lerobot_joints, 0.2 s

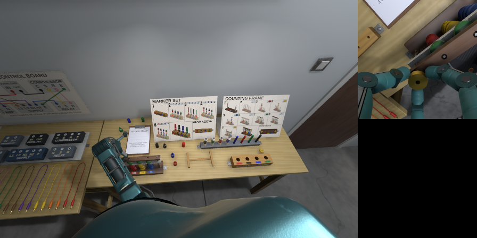R joints -5 18 85 -11 -65 -164, 552 21 955, 0 0 -100, -98 18 0, 27, tips 0 -21 152, 19 11 152, -19 11 152. Torso joints 838. Base. Head -35 52. Camera 92 -43 1726, 50 -35 -79, -57 -82 0
{"j1.pos": -4.8, "j2.pos": 18.5, "j3.pos": 84.7, "j4.pos": -10.7, "j5.pos": -64.6, "j6.pos": -163.7, "grip.pos": 18, "thumb_x.pos": 0.0, "thumb_y.pos": -21.0, "thumb_z.pos": 152.3, "index_x.pos": 19.2, "index_y.pos": 11.1, "index_z.pos": 152.4, "middle_x.pos": -19.0, "middle_y.pos": 10.9, "middle_z.pos": 152.4, "t1.pos": 838.3, "forward.pos": 0.0, "left.pos": 0.0, "turn_left.pos": 0.0, "pan.pos": -34.9, "tilt.pos": 52.0}

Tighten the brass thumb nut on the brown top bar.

{"j1.pos": -7.4, "j2.pos": 20.0, "j3.pos": 82.2, "j4.pos": -22.6, "j5.pos": -69.0, "j6.pos": -144.3, "grip.pos": 4, "thumb_x.pos": 0.0, "thumb_y.pos": -2.7, "thumb_z.pos": 142.6, "index_x.pos": -5.2, "index_y.pos": -2.6, "index_z.pos": 137.8, "middle_x.pos": 5.4, "middle_y.pos": -2.7, "middle_z.pos": 137.7, "t1.pos": 838.3, "forward.pos": 0.0, "left.pos": 0.0, "turn_left.pos": 0.0, "pan.pos": -34.8, "tilt.pos": 52.0}
